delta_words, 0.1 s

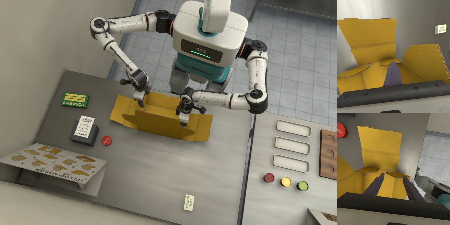R -133 1331 582, 0 100 1, 24 -1 97, 69. L 77 1342 417, -7 95 -32, -22 -32 -92, 0. Base. Camera 2272, 0 93 35, 100 0 0

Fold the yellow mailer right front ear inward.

R left 6 down 3 near 24 tipnear 1 close 5 L right 1 down 8 away 2 tipaway 1 B500500500
